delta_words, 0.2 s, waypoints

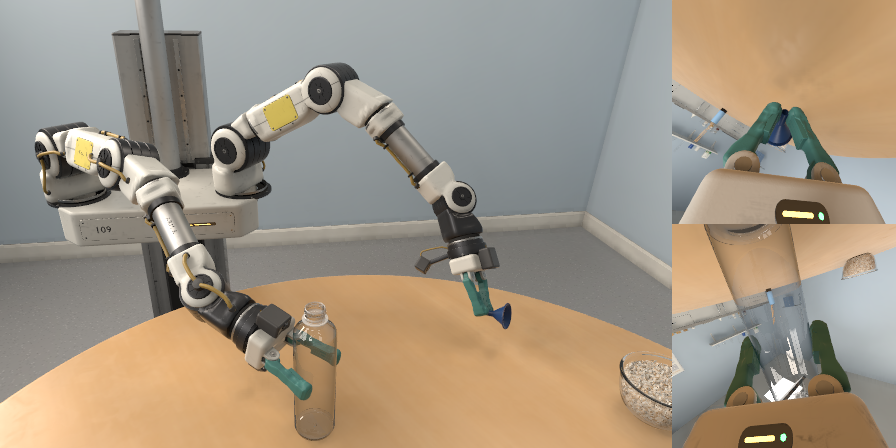R -17 448 489, 83 26 -49, 51 0 86, 56. L 262 491 696, 22 77 -60, 64 36 68, 7. Camera 549, 1 43 90, 100 -2 0

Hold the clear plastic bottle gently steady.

R right 0 tipaway 0 close 1 L left 4 down 9 near 2 tipaway 8 cw 15 tipright 10 close 2
